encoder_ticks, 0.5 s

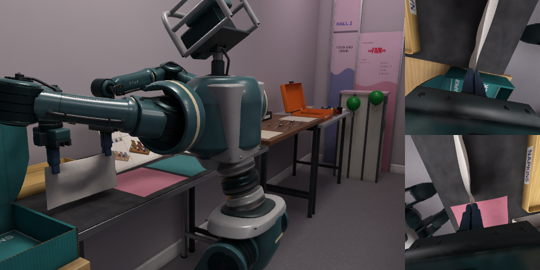R joints 108 -2 -100 86 -71 82 -3, 389 94 987, -1 0 -100, 100 -4 -1, 2. L joints 114 64 -111 116 -80 86 137, 401 283 974, 0 -1 -100, -100 5 0, 2. Torso joints 366. Base. Camera -458 888 1263, 51 -84 -19, -86 -52 0
3276,2031,915,3031,1241,2977,2016,2,3346,2777,789,3366,1138,3031,3602,2,366,0,0,2048

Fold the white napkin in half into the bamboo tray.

3304,2033,943,3021,1268,3010,2010,0,3405,2772,783,3358,1183,3065,3597,0,364,0,0,2048
